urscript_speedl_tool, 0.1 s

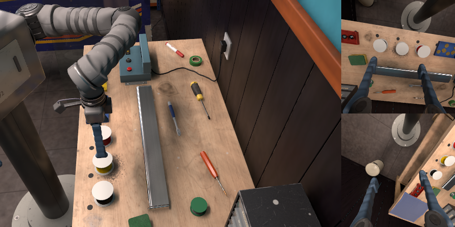R -476 697 400, 0 100 0, 68 0 73, 124. L -188 772 597, 1 100 0, -12 0 99, 124. Camera 1857, 2 74 67, 100 -3 0

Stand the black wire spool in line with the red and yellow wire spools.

halt
